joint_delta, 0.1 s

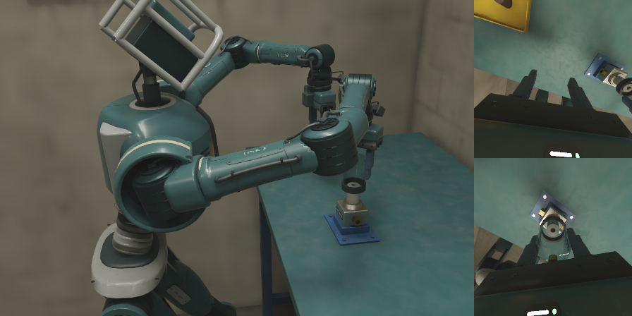R joints 105 13 -94 78 -76 93 -164, 492 -17 166, 1 0 -100, 75 -66 1, 55. L joints 117 45 -105 98 -70 92 -119, 464 210 189, 0 -1 -100, 17 -99 1, 62. Torso joints 380. Base. Camera 127 -976 670, 8 91 -42, 99 -10 -5

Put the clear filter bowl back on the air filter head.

R479506490516483478501490 B500500500
